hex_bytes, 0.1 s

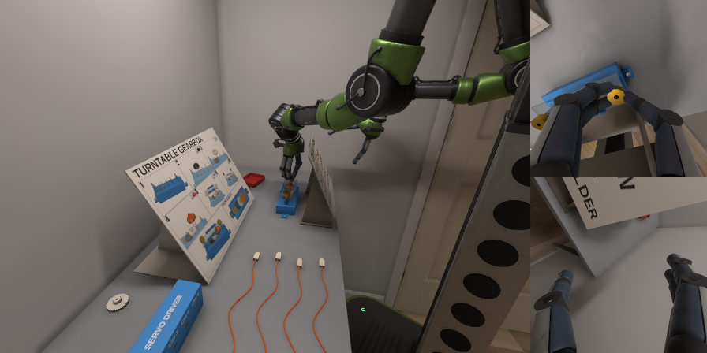R 312 261 922, -63 71 31, -63 -71 32, 126, tips 0 -75 146, 12 74 147, -12 74 147. L 105 363 856, 0 100 -1, 64 1 77, 12, tips 0 14 144, 12 -15 146, -12 -15 146. Base. Camera 443, 0 39 92, 100 -1 0

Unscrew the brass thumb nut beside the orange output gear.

8008008008008008000008008008008008008008008008008078038008007F55D5FFF800800800800800800800800800800800800
